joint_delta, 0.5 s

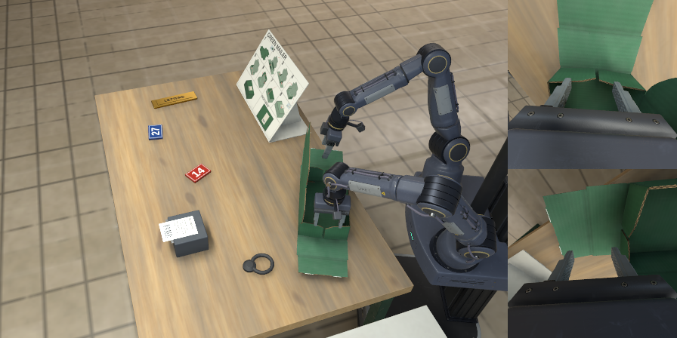R joints -15 24 -12 100 -22 50 16, 496 -217 106, 18 -2 -98, 1 100 -2, 63. L joints -2 37 19 91 -33 66 -55, 490 120 86, -1 0 -100, 100 -1 -1, 70. Torso joints 429. Base. Camera 687 1128 1350, 4 -70 -72, -100 -8 3

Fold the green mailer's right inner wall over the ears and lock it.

R616558462427488549369500 L502506497504495487502499 B500500500
